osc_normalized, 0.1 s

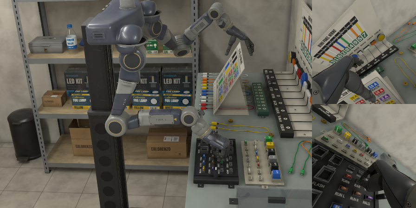R 427 -226 45, 8 -1 -100, 99 -13 8, 0, tips 15 41 124, 18 54 126, 7 45 63, -10 42 56, -22 42 51. L 510 302 323, 0 0 -100, -100 0 0, 96, tips 15 12 123, 21 -106 124, 4 -106 125, -13 -107 122, -28 -104 102. Base. Camera 406 -1758 1035, -14 89 -43, 99 13 -5

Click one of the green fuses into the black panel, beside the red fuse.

[-0.003, 0.000, -0.018, 0.000, 0.000, 0.000, 1.00, 0.005, 0.002, 0.007, 0.000, 0.000, 0.000, 0.000, 0.000, 0.000, 0.000, 0.000, 0.000, 0.000, 0.000, 0.000, 0.000, 0.000, 0.000, 0.000, 0.000, 0.000, -1.00, 0.000, 0.000, 0.000, 0.000, 0.000, 0.000, 0.000, 0.000, 0.000, 0.000, 0.000, 0.000, 0.000, 0.000, 0.000, 0.000, 0.000, 0.000]
